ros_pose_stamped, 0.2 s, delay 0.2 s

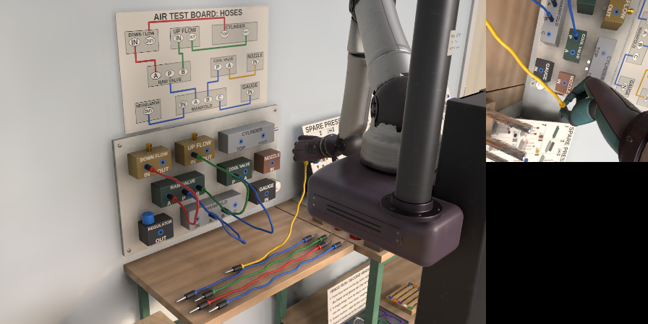R 538 -285 1081, 56 -65 -51, 76 65 0, 2, tips 15 35 124, 16 59 126, 6 45 63, -10 43 56, -22 42 51. Base. Camera -405 790 1604, 71 -61 -35, -66 -75 0
pose: {position: {x: 0.5376, y: -0.2850, z: 1.0808}, orientation: {x: 0.364, y: 0.789, z: -0.207, w: 0.449}}
gripper: {position: 0.0019}
thumb: {thumb_x: 0.0153, thumb_y: 0.0350, thumb_z: 0.1242}
index: {index_x: 0.0155, index_y: 0.0586, index_z: 0.1257}
middle: {middle_x: 0.0065, middle_y: 0.0452, middle_z: 0.0629}
ring: {ring_x: -0.0098, ring_y: 0.0433, ring_z: 0.0556}
little: {little_x: -0.0221, little_y: 0.0418, little_z: 0.0511}
base: {forward: 0.0000, left: 0.0000, turn_left: 0.000}

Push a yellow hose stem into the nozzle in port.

pose: {position: {x: 0.5486, y: -0.2735, z: 1.0668}, orientation: {x: 0.230, y: 0.877, z: -0.108, w: 0.407}}
gripper: {position: 0.0000}
thumb: {thumb_x: 0.0172, thumb_y: 0.0540, thumb_z: 0.1169}
index: {index_x: 0.0188, index_y: 0.0387, index_z: 0.1177}
middle: {middle_x: 0.0064, middle_y: 0.0453, middle_z: 0.0633}
ring: {ring_x: -0.0099, ring_y: 0.0426, ring_z: 0.0560}
little: {little_x: -0.0215, little_y: 0.0410, little_z: 0.0517}
base: {forward: 0.0002, left: 0.0000, turn_left: 0.000}
